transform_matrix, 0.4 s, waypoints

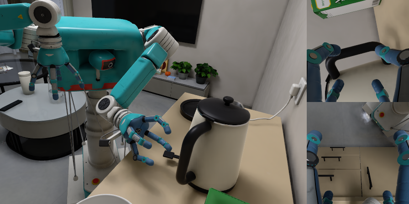R 387 -142 945, 0 0 -100, 0 100 0, 126, tips 0 -73 123, 72 0 123, 0 72 123, -72 0 123. L 688 96 902, 91 41 0, 22 -49 -84, 71, tips 0 42 123, 42 0 123, 0 -42 123, -42 0 123. Camera 1035 -55 1219, -83 31 -46, 31 95 7
right matrix: -1.000 0.000 -0.002 0.387 0.000 1.000 0.000 -0.142 0.002 0.000 -1.000 0.945; gripper: 0.126; thumb: 0.000 -0.073 0.123; index: 0.072 0.000 0.123; middle: 0.000 0.072 0.123; ring: -0.072 0.000 0.123
left matrix: 0.342 0.219 0.914 0.688 -0.770 -0.493 0.406 0.096 0.539 -0.842 0.000 0.902; gripper: 0.071; thumb: 0.000 0.042 0.123; index: 0.042 0.000 0.123; middle: 0.000 -0.042 0.123; ring: -0.042 0.000 0.123

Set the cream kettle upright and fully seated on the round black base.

right matrix: -1.000 0.000 -0.001 0.387 0.000 1.000 0.000 -0.142 0.001 0.000 -1.000 0.945
left matrix: 0.343 0.220 0.913 0.743 -0.763 -0.502 0.408 0.121 0.548 -0.836 -0.005 0.907; index: 0.043 0.000 0.124; middle: 0.000 -0.043 0.124; ring: -0.043 0.000 0.124
